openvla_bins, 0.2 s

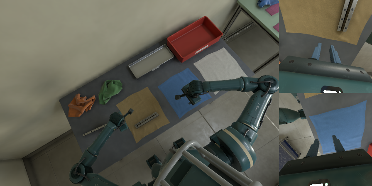R 293 36 1003, 8 30 95, -51 -81 30, 45. L -101 198 1068, 9 29 95, 46 84 -30, 28. Base. Camera 1133, -9 -30 -95

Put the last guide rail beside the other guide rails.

128 128 128 128 128 128 104 89 134 129 127 128 131 66 128 128 128
